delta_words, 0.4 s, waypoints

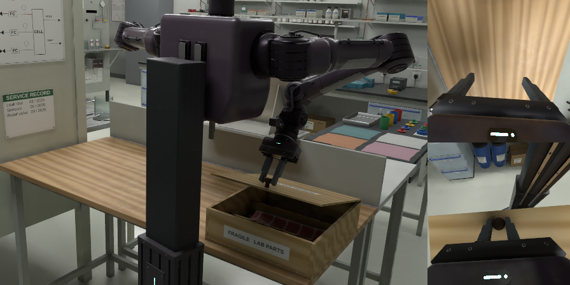R 178 460 1237, -36 78 -51, -82 0 58, 28. L -31 472 1691, 0 100 0, -70 0 -72, 108. Base. Camera 1544, 1 28 96, 100 -4 0

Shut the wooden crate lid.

R left 9 down 51 near 16 tipaway 4 tipright 3 close 3 L right 0 B500500500
